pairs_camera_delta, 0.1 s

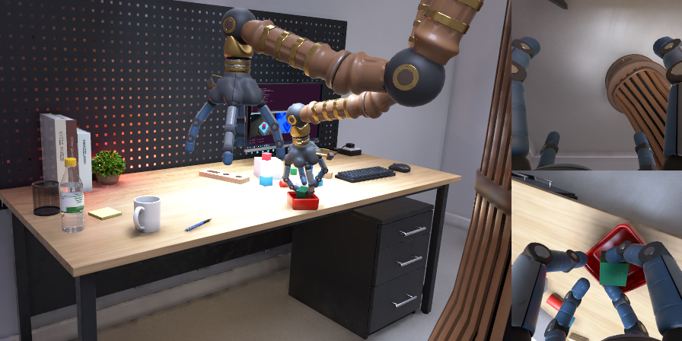R 186 56 1768, 15 86 49, -97 22 -9, 47, tips 0 -32 176, 35 -4 177, -4 35 177, -29 0 175. L -50 -52 1160, -4 97 23, 10 -23 97, 195, tips 0 110 179, 110 0 179, 0 -110 179, -110 0 179. Camera 1279, 5 -97 -23

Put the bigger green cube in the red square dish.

R: position x=+0 y=+10 z=+1 rotation rx=-0.1 ry=-0.5 rz=-0.2 grip=-15 thumb thumb_x=+0 thumb_y=+0 thumb_z=+0 index index_x=-7 index_y=+4 index_z=-2 middle middle_x=+4 middle_y=-7 middle_z=-2 ring ring_x=+1 ring_y=+0 ring_z=-1 | L: position x=+0 y=+0 z=+0 rotation rx=+0.1 ry=+0.0 rz=+0.0
